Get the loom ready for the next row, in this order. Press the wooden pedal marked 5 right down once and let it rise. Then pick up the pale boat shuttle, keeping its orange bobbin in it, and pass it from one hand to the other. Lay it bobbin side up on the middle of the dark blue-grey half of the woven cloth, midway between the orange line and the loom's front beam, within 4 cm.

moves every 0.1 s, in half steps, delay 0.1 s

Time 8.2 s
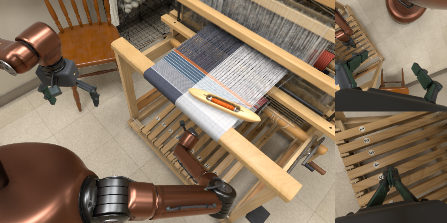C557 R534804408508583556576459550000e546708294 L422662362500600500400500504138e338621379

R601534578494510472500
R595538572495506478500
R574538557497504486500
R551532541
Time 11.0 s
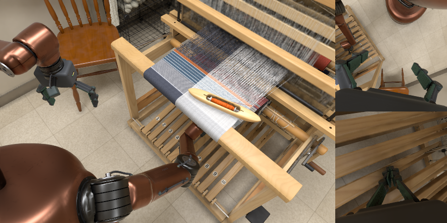C557 R560825429532579552568443546001e520725324 L422662361500600500400500504138e338621379

R498550496
R496548496
R496548494
hold
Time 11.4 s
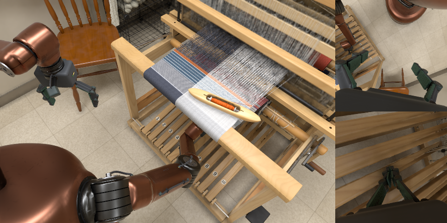C557 R560824429532579552568442546001e520725323 L422662361500600500400500504138e338621379

R498550492
hold
R496548492
R493542490
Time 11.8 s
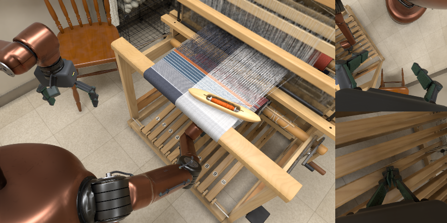C557 R560824429532579553568442545001e521725322 L422662361500600500400500504138e338621379

R489532487
R487520483
R483516479
R483516477
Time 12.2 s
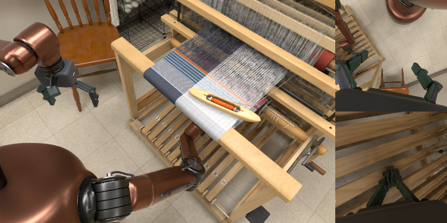C557 R559820429532578553568442545001e524724319 L422662361500600500400500504138e338621379

R483514477 L506502506498498500496
R489508479 L513500513498496498500e500490496
R484496473 L521496523496490496488e498480492
R469470458 L530490532494486494500e499470488
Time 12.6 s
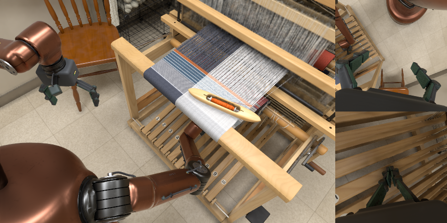C557 R558816428531578554568442545002e529721315 L423662362501600499400501503133e338621379

R454444441500498502500 L536484538492482493488e501470488
R448416431508492498500 L539482540489482491500e508484494
R445410419514488495500 L541484542489480489488e514492497
R450408413518482495500 L541486544491480489500e514506503
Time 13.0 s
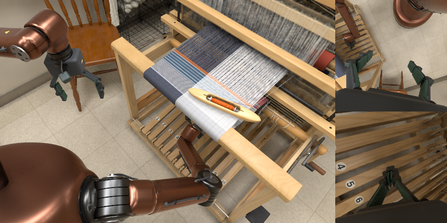C557 R551806417530578555567442546000e537717304 L429659369505600494400505493117e339616377

R456404413522480493500 L543488543491480491489e516506503
R463398414523478491500 L541484542491480491500
R465398414525476490500 L541486540491480491490
R465400414526476492500 L541488542491480489500
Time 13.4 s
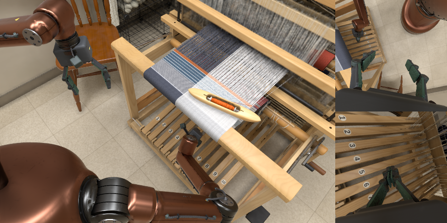C557 R544790403527569567559433545000e546709283 L436656376512599489402509480103e342616377

R465398414528476496500 L541488540491480489492
R463396414528476500500 L541486540489480489500
R459398414528476504500 L540486538489480491494
R457398417529476508500 L540488538489480491500
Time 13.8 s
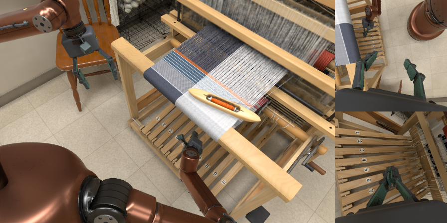C557 R538773388517558580552426542000e548701260 L443654383519597485406514468091e346618378

R455398417527476512507 L540486536491480491495
R457396417525476516500 L540486536491480489500
R457394419519476517511 L540486536489480489497
R459392418511476517500 L540488534489482489500
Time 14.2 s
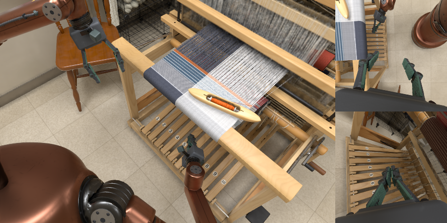C557 R531756374502547588553425539005e541697236 L450652389527595482411516456083e351618378

R463390422505476516513 L540488532489482489497
R465388422499474514500 L540488532489482489500
R467386424495474510519 L542488531489480489500
R467386426493474508500 L540488532489480491500
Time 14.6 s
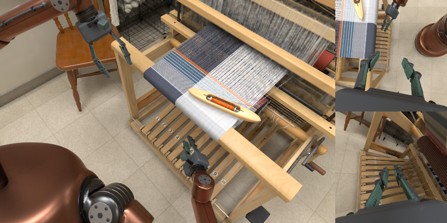C557 R526737360486545588554429545023e537682221 L457649395535591478418518446079e356620378

R469386428488476507520 L540488530489482491500
R471384428486476507500e474350466 L540488530489482489500
R474382432484476507520e464362468 L542490529489482489497
R478380435482478505500e454380469 L540490530489480489500
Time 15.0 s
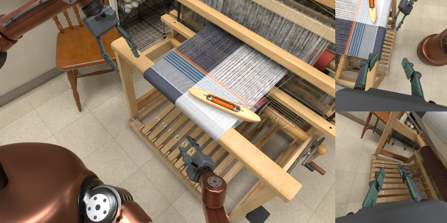C557 R522718348472551582549435557047e536654213 L464647400542587476425519436079e361621378

R486378443478478503518e456414473 L542488527489482489500
R497374450474480502500e467450480 L540488528487482489500
R512374463470484500511e490474495 L540490528487482489500
R529376480464490498500e517480521 L542490529487480489500
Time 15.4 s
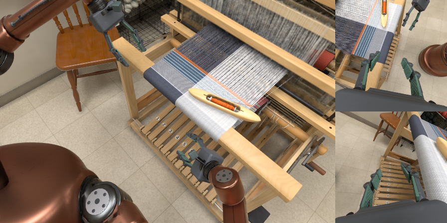C557 R520697339463560570543444571069e528637209 L471646405550583475434518427076e366622377

R546382501462496494504e545476553 L542488527489480489500
R562390526459502491500e570474586 L542490527489482489500
R571400546459506489500e583472611 L540490530489482489500
R580408557459510487500e586472631 L540488528489482489500
